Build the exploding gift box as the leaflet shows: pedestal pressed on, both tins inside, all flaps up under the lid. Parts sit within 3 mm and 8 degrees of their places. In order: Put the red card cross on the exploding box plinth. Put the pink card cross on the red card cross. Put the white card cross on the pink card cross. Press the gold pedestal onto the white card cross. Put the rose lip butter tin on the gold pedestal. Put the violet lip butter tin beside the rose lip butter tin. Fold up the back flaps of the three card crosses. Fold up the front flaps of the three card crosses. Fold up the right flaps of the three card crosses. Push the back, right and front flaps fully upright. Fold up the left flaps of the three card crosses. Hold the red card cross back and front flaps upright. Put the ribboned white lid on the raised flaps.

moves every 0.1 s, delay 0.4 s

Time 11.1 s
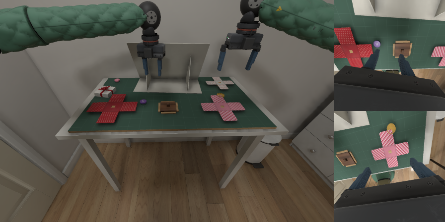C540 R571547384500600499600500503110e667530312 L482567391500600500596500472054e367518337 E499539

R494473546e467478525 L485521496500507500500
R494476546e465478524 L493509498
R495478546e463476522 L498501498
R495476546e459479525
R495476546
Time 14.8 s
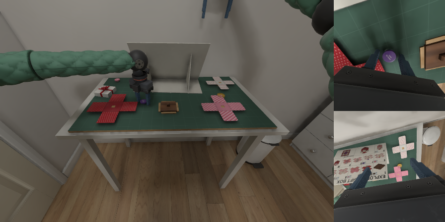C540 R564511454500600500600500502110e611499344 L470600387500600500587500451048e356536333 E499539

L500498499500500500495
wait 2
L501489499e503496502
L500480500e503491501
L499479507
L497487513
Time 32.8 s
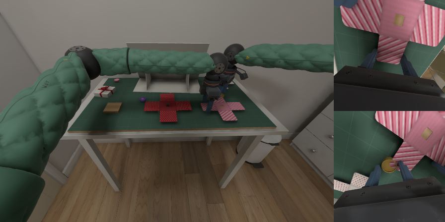C540 R578597403499600500429500429050e665527312 L551599376500600500502500400064e425538363 E499539

R499500498500500500490
R499500498500500500490
hold
hold
hold
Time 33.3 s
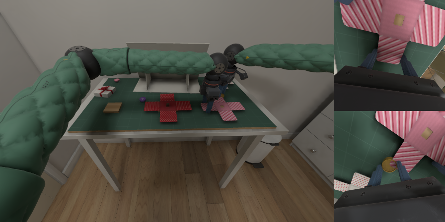C540 R578597403500600500429500429041e665526312 L551599376500600500502500400064e425538363 E499539

hold
R499500499 L499498499
R500500499
L499498498
R500500500 L498498498
R501500500501500499500
hold
L498498497
R502500501 L497498497500500501500
R502500501501500498500 Le502499500
R502500502 L497499496
L497499496499500501500
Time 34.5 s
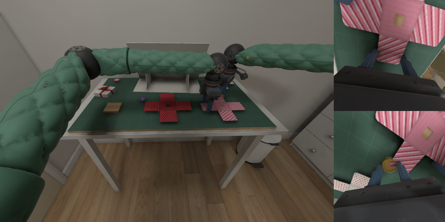C540 R578597403499600501429500429041e666527312 L551599376500600500502500400064e425538363 E499539

R503500502 L496498496
hold
R504500503 L496499495
R504500503502500498500
L495499495
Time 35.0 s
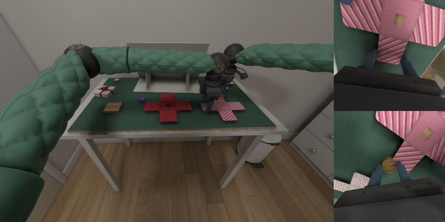C540 R578597403500600500429500429041e665527312 L551599376500600500502500400064e425537363 E499539

R505500504 L495499494498500502500
R505500504503501497500
L495499494
R506500505 L494499494
hold
hold
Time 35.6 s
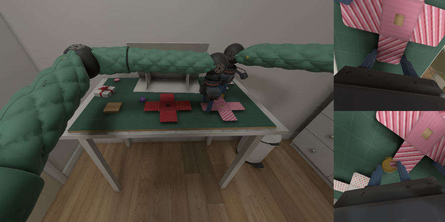C540 R578597403499600500430499429041e665527312 L550599375500600500502500400064e425537363 E499539

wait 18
R507500505
hold
hold
hold
hold
hold
hold
hold
hold
hold
hold
hold
hold
hold
hold
hold
hold
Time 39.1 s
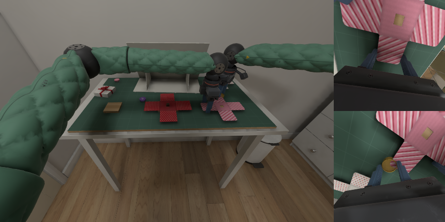C540 R578597403499600500429499429041e665527312 L550599376500600500502500400064e425537363 E499539

R507500505
hold
hold
hold
hold
hold
hold
hold
hold
R508500505
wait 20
R508500505
hold
hold
hold
hold
hold
hold
hold
hold
hold
hold
R508500506
hold
hold
L494499493
hold
hold
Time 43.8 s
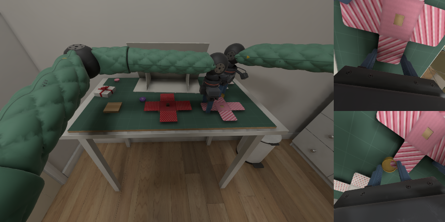C540 R578597403499600500429499429041e666527312 L551599376500600501502501400064e425537363 E499539

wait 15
R509500506
hold
hold
hold
hold
hold
R508500505
hold
hold
hold
hold
hold
hold
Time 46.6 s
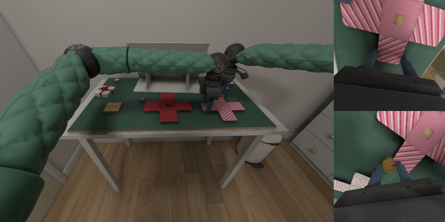C540 R578597403499600500429499429041e666527312 L551599375500600501502501400064e425537363 E499539

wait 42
R508500506
hold
hold
hold
hold
hold
hold
hold
hold
hold
hold
hold
hold
hold
hold
hold
hold
hold
hold
hold
hold
R509500506
hold
hold
hold
hold
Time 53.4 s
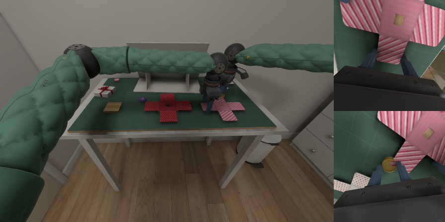C540 R578597403499600500429499429041e666527312 L551599376500600501502501400064e425537363 E499539

hold
hold
hold
hold
hold
hold
hold
hold
hold
hold
hold
hold
hold
hold
hold
hold
R509500506
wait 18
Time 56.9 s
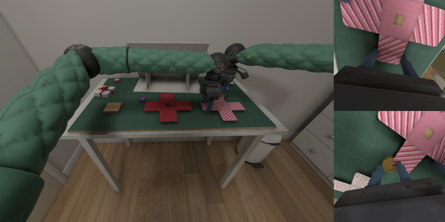C540 R579597403498600500429499429041e666527312 L551599376500600501502501400064e425537363 E499539

hold
hold
hold
hold
hold
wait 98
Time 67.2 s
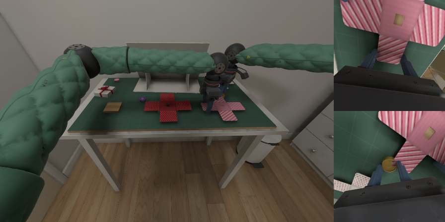C540 R579597403499600500429499429041e666527312 L551599375500600501502501400064e425537363 E499539

hold
hold
hold
hold
hold
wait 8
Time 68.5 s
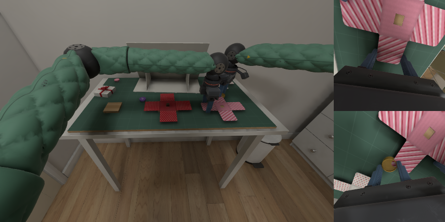C540 R579597403499600500429499429041e666527312 L551599375500600501502501400064e425537363 E499539

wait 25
R508500505
hold
hold
hold
hold
hold
hold
hold
hold
hold
hold
hold
R508500505
hold
hold
hold
hold
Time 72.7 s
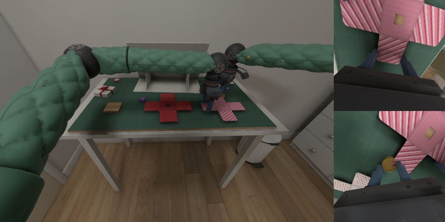C540 R579597403499600500429499429041e666527312 L551599375500600501501501400064e425537363 E499539

hold
hold
hold
R508499506
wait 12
R509499505
hold
hold
R508499506
hold
hold
hold
hold
hold
hold
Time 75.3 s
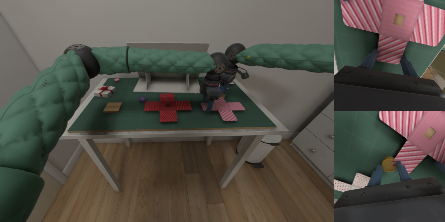C540 R579597403499600500429499429041e666527312 L551599375501600501501501400064e425537363 E499539

hold
hold
hold
hold
hold
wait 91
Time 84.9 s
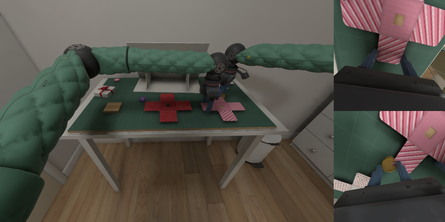C540 R579597403499600500429499430041e666527312 L551599375501600501502501400064e425537363 E499539

hold
hold
hold
hold
hold
R508499505
hold
hold
hold
hold
hold
hold
hold
hold
hold
hold
hold
R509499505
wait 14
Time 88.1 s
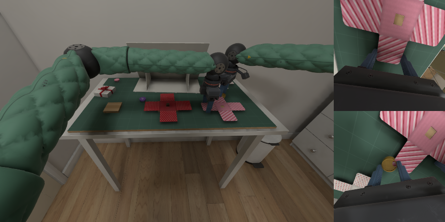C540 R579597403499600500429499430041e666527311 L551599375501600501501501400064e425537363 E499539

hold
hold
hold
hold
R508500506
hold
hold
hold
hold
R509500506
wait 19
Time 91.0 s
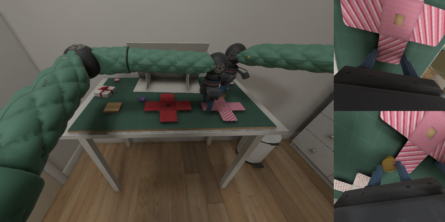C540 R580597404499600500429499429041e666527311 L551599375501600501501501400064e425537363 E499539

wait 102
R509499505
hold
hold
hold
hold
hold
hold
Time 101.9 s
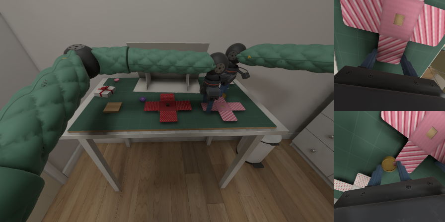C540 R580597404499600500429499430041e666527311 L551599375501600501501501400064e425537363 E499539

hold
hold
hold
hold
hold
hold
hold
hold
hold
hold
R509500506
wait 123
R509499505
hold
hold
hold
hold
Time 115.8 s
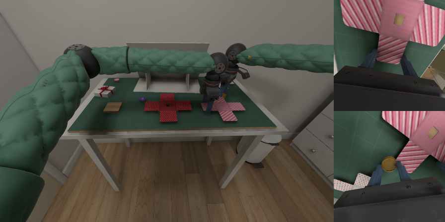C540 R580597404499600500429499430041e666527311 L551599375501600501501501400064e425537363 E499539

hold
hold
hold
hold
hold
hold
hold
hold
hold
hold
hold
R509499506
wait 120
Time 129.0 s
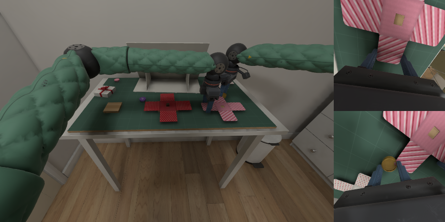C540 R581597404499600500429499430041e666527311 L551599375501600501501501400064e425537363 E499539

hold
hold
R509499505
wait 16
R509499506
hold
hold
hold
hold
hold
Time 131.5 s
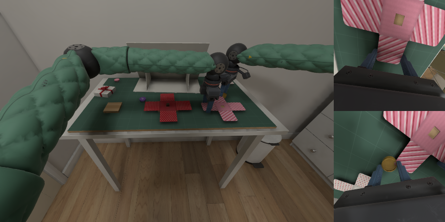C540 R581597404499600500429499430041e667528311 L551599375501600501501501400064e425537363 E499539

hold
hold
hold
hold
hold
hold
hold
hold
hold
hold
hold
hold
hold
R509499506
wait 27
R509499505
hold
hold
hold
hold
hold
hold
hold
hold
hold
hold
hold
hold
hold
hold
hold
hold
hold
hold
hold
hold
hold
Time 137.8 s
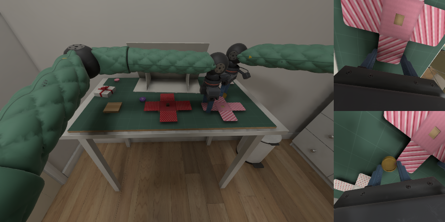C540 R581597404499600500429499430041e667528311 L551599375501600501501501400064e425537363 E499539

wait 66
R509499506
hold
hold
hold
hold
hold
hold
hold
hold
hold
hold
hold
hold
hold
hold
hold
hold
hold
hold
hold
hold
hold
R509499506
hold
hold
hold
hold
hold
hold
